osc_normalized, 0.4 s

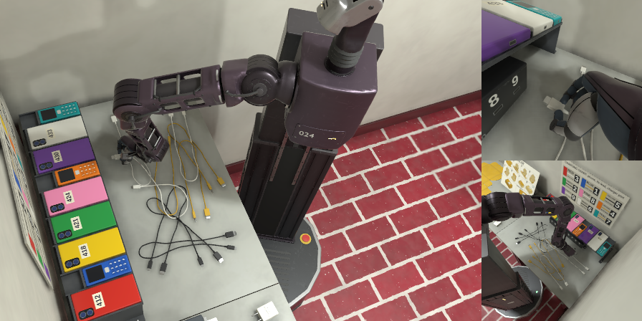R 20 -530 23, 20 -37 -91, -88 -48 0, 5, tips 15 27 91, 15 51 92, 5 38 53, -9 36 47, -19 35 43. Base. Camera 863 -229 1450, -53 4 -84, -12 99 12

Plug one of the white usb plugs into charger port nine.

[0.057, -0.088, -0.037, 0.009, 0.004, 0.018, 1.00, 0.000, 0.000, 0.000, 0.000, 0.000, 0.000, 0.000, 0.000, 0.000, 0.000, 0.000, 0.000, 0.000, 0.000, 0.000, 0.000, 0.000, 0.000]
